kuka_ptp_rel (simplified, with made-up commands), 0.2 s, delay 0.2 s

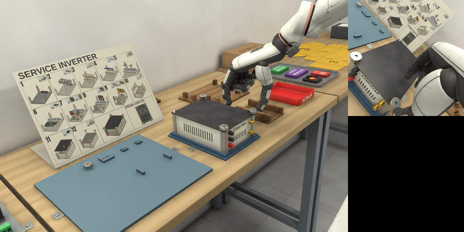R joints 25 -14 132 37 41 -83, 515 -84 107, 11 2 -99, 96 24 11, 47, tips 16 19 176, 21 113 178, 9 62 106, -14 57 94, -30 55 84. Torso joints 425. Base. Camera 58 753 512, 60 -68 -42, -77 -64 -7

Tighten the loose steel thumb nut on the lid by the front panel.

GRIP(47.5)
SET_thumb({thumb_x -1.4, thumb_y 3.8, thumb_z -0.4})
SET_index({index_x 0.0, index_y -1.5, index_z -2.5})
